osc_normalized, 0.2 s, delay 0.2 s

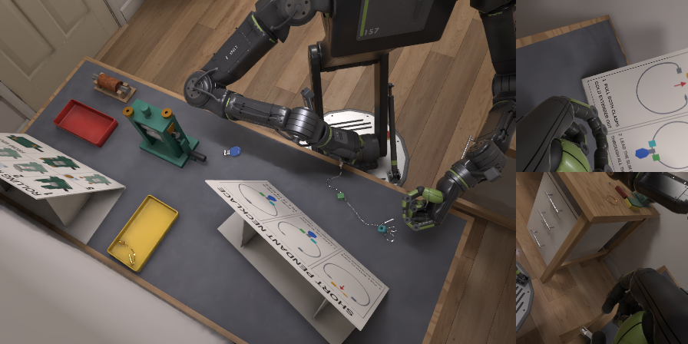R 301 -141 899, 0 0 -100, 9 100 0, 11, tips 17 28 107, 18 65 108, 6 43 74, -10 40 66, -21 39 60. L 504 -54 974, -9 -99 -5, -83 5 55, 0, tips 18 -40 104, 22 -50 106, 7 -44 66, -10 -42 59, -21 -41 53. Base. Camera 778 -302 1871, -43 -7 -90, 10 99 -12

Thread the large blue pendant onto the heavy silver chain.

[0.039, -0.006, -0.110, 0.000, -0.007, -0.107, 0.77, 0.000, 0.000, 0.000, 0.000, 0.000, 0.000, 0.000, 0.000, 0.000, 0.000, 0.000, 0.000, 0.000, 0.000, 0.000, 0.000, 0.000, 0.000, 0.000, 0.000, 0.000, 1.00, -0.010, 0.053, 0.036, -0.011, -0.040, 0.036, 0.000, 0.003, -0.006, 0.000, -0.003, -0.007, -0.001, -0.003, -0.007, 0.000, 0.000, 0.000]
